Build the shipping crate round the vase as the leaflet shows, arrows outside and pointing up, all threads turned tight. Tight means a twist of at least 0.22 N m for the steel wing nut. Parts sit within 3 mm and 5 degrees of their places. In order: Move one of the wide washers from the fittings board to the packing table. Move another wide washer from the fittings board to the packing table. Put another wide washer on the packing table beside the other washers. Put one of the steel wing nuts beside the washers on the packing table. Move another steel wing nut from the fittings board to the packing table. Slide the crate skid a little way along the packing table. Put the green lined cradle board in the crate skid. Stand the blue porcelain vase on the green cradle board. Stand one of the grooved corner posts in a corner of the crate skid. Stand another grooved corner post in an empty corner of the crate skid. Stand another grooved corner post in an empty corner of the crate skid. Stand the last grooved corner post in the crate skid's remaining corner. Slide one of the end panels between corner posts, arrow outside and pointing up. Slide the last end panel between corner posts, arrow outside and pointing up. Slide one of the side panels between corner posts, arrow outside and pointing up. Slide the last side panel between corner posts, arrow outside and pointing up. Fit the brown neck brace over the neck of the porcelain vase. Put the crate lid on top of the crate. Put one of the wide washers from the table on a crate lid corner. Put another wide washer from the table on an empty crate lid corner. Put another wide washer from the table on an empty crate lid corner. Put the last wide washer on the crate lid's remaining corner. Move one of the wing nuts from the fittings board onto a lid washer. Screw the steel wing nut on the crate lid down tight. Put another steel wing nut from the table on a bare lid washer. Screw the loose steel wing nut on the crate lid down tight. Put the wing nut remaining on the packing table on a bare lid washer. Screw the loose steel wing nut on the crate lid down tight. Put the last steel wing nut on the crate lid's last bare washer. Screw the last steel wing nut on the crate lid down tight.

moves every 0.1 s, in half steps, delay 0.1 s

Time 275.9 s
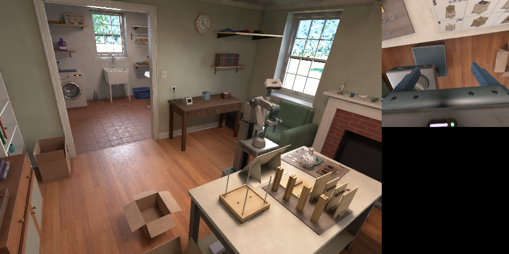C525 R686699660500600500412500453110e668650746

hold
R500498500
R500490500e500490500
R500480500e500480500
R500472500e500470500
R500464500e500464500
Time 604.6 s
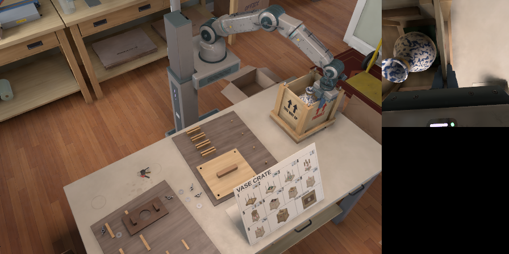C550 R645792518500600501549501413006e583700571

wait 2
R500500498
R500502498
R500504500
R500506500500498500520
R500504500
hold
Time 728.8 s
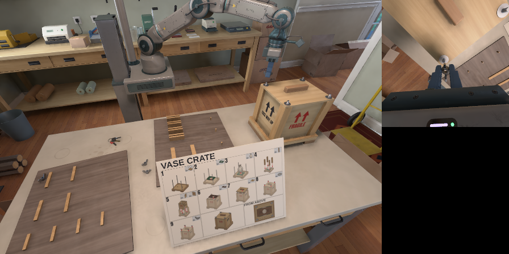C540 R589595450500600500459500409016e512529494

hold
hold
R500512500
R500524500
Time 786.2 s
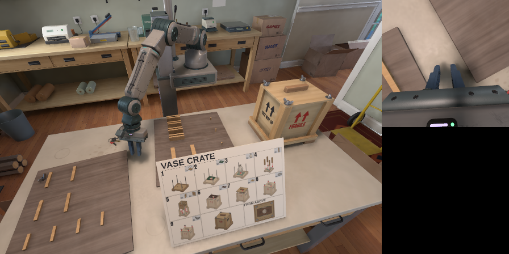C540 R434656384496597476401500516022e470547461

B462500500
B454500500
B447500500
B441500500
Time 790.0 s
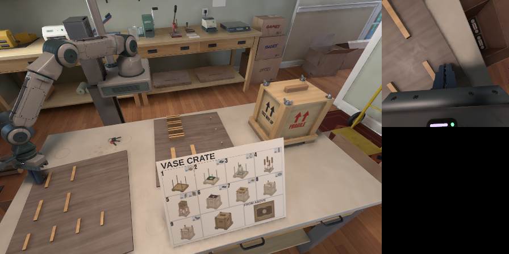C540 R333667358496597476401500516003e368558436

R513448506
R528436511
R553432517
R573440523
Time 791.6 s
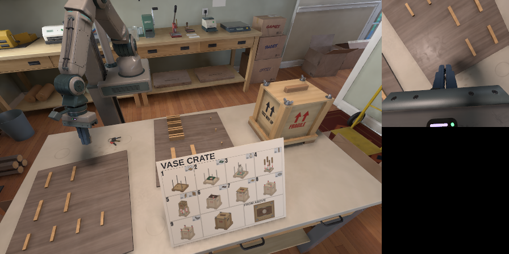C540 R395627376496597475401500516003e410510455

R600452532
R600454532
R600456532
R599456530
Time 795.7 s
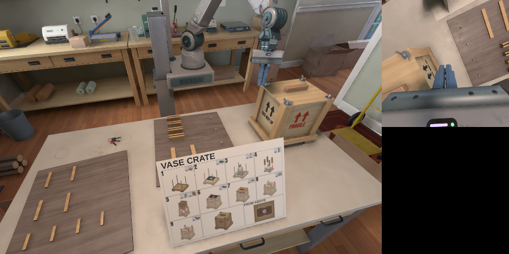C540 R575591422496597476401499515003e540498509

B569500500
B566500500
B562500499
B558500499
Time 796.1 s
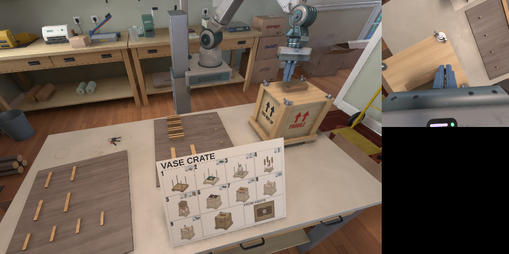C540 R603591428496597476401499515003e569498515

B553500500
B548500500
B542500500
B537500500
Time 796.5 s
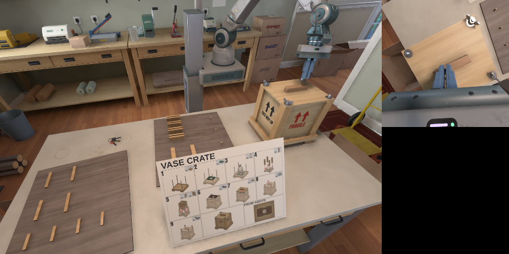C540 R625591433495597476401499516003e591498520

B530500500
B523500500
B516500500
B510500500
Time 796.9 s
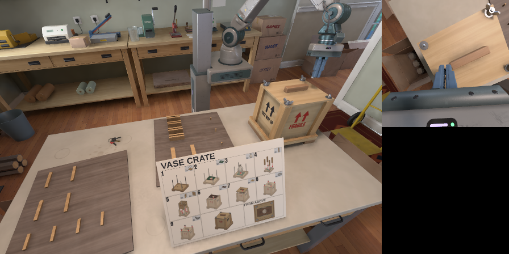C540 R636591436495597476401499516003e604498523

hold
hold
hold
R503500493
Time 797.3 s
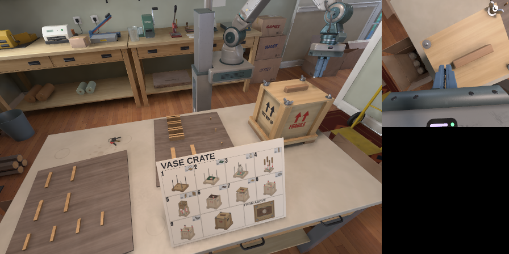C540 R637591436496597476401499516003e606498523

R508502483
R515504467
R520506452
R524508445
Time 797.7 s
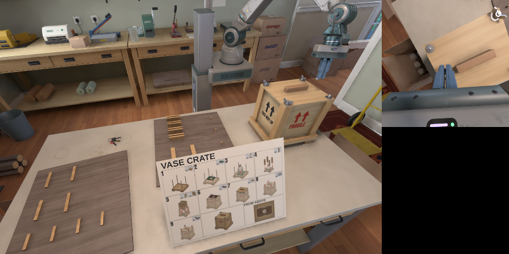C540 R640592431496597476401499516003e608500521

R525508442
R524506445
R522504448
R518504461
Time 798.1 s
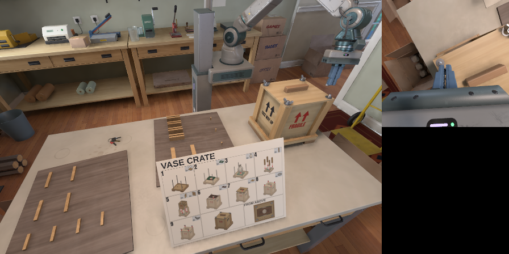C540 R645593418496597477401499516003e613510509

R510502475
R504500488
R501500497
hold
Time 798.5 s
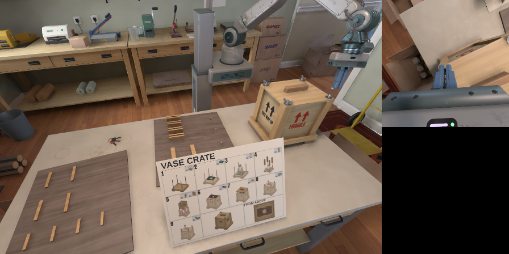C540 R646594414496597476401500516003e614513506

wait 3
R501500502
hold
R501498502
hold
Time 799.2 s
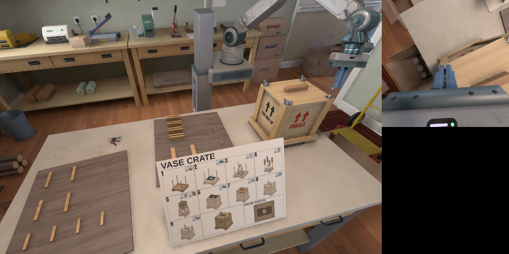C540 R647594414496597476401500516003e614513506

hold
R500500500
R500506500
R502514499
R502522499
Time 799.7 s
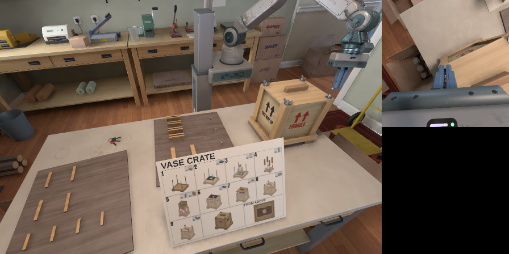C540 R647595414496597476401500516003e615513506

R502528499
R500528500
R500524500
R500516500
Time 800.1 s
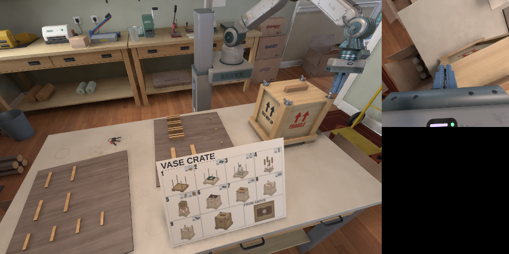C540 R647600414496597476401500516003e616515505

R500510500
hold
hold
R500500500
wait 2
R500502500
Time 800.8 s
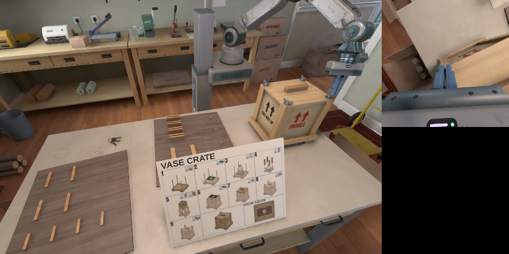C540 R647602414496597476401500516003e616515505

R500504500500500500540
R500504500500500500540
R500502500500500500540
R499500503500500500513
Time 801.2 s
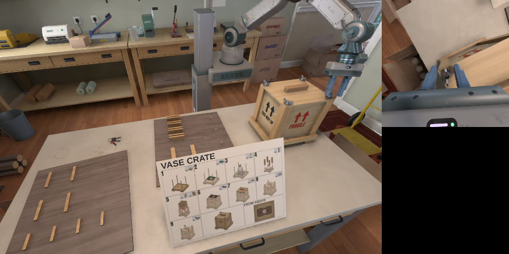C540 R647603414496597476401500516044e616516505

hold
hold
R500500500503500501500
R501502509513500499500
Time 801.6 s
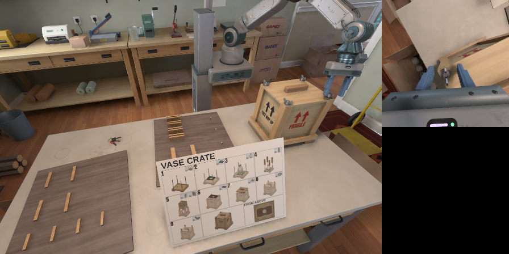C540 R647603415496597476401499516049e616515505

R502504518526500496500
R501504521532500494500
R505504523532500494500
R521504534520496497500
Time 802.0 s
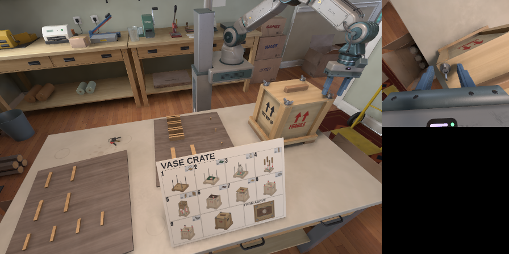C540 R647603418499600494401500516049e614518500

R539502539507492500500
R553500528503490501500
R555500501500490500500
R542502473500490500500
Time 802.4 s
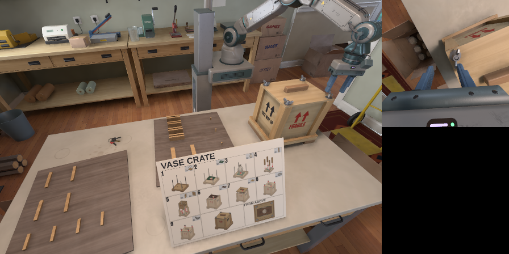C540 R657603423499600500400499509049e617523499

R526502458500490500500
R497500450500490500500
R478500453499490498500
R457500477499490498500
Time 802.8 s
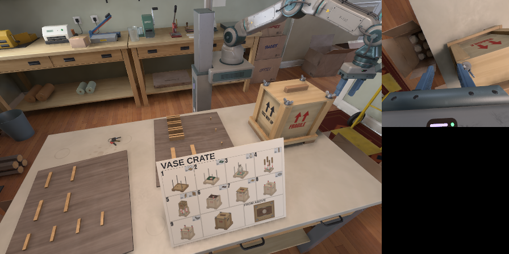C540 R659604415499600501400499503048e618531493

R449500506500490500500
R456500532500490500500
R473500547500490500500
R500500557501490502500
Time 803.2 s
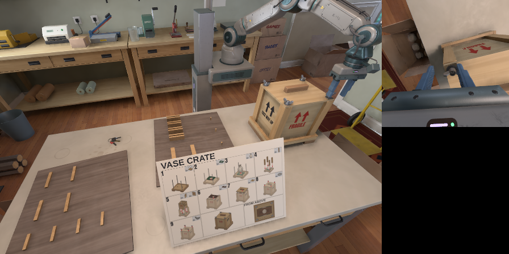C540 R650604419500600500400500495049e613522496

R522498554501490502500
R540500527501490502500
R548500498500492500500
R543500471500492500500
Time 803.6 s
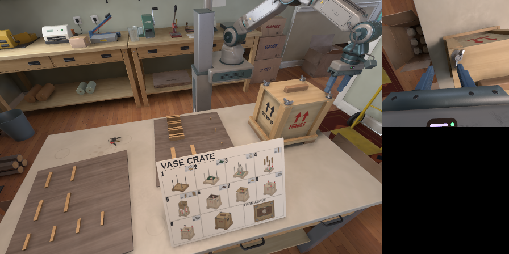C540 R656604424499600500401499488049e616521499

R526502458500490500500
R498502452500490500500
R476500454499490498500
R457500480499490498500
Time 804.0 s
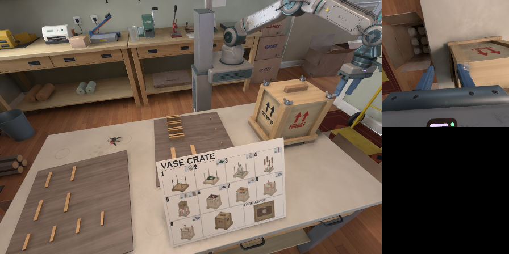C540 R659604417499600501402499482048e617529494

R449500508500490500500
R456500535500490500500
R472500550500490500500
R498500558501490502500
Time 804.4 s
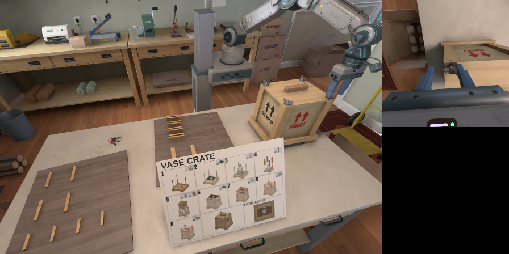C540 R650604421500600500403500474049e612520497

R525500551501490502500
R544500522501490502500
R550500493500490500500
R540500470500490500500
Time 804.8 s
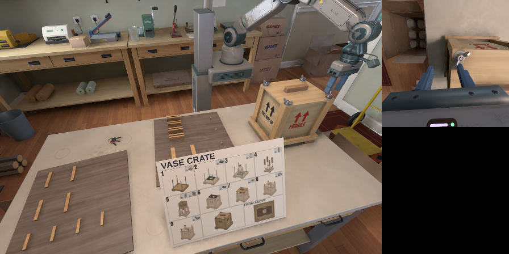C540 R656604426499600500406499467049e615520499

R523502457500490500500
R495502451500490500500
R471502457500490500500
R453500482499490498500
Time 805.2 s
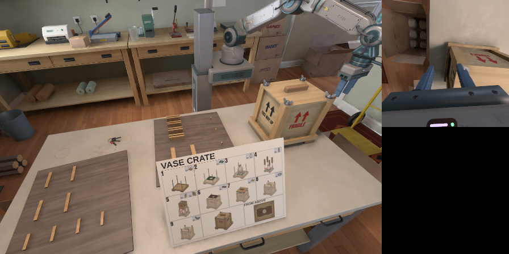C540 R658604418499600501408499461048e616527494

R448500511499490498500
R457498536500490500500
R471498549501492502500
R501498554501492502500
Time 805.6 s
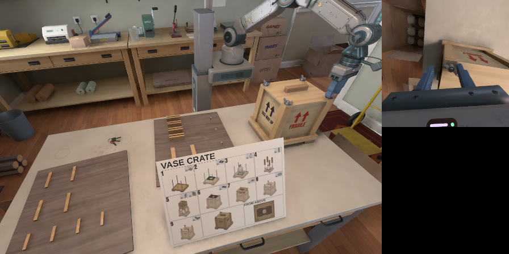C540 R649604423500600500411500454049e610518497

R529500546500490500500
R546502521500490500500
R550500493500490500500
R539500468500490500500
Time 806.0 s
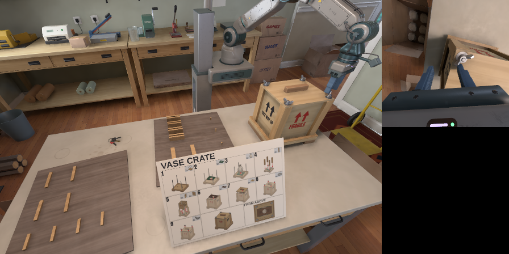C540 R656604427500600500415500448049e613518499

R524502455500490500500
R494502452500490500500
R467502462500490500500
R449500487500490500500
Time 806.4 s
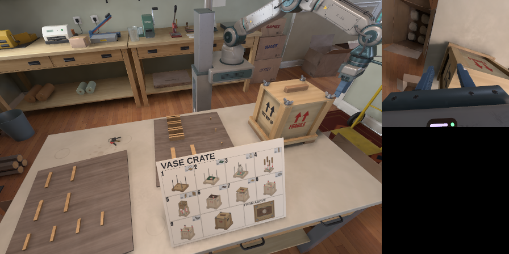C540 R657605419499600501418500442048e615525494

R448500511500490500500
R459500533
R473500540
R486502508
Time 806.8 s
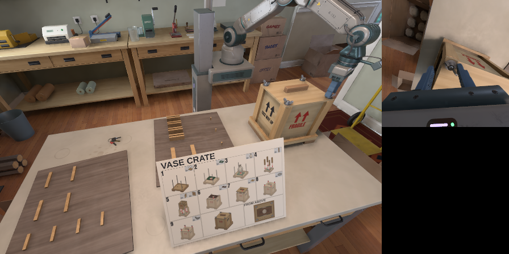C540 R648605424500600500422500438049e609517497

R495504470500500500460
R498508463500500500460
R499506484500500500466
hold
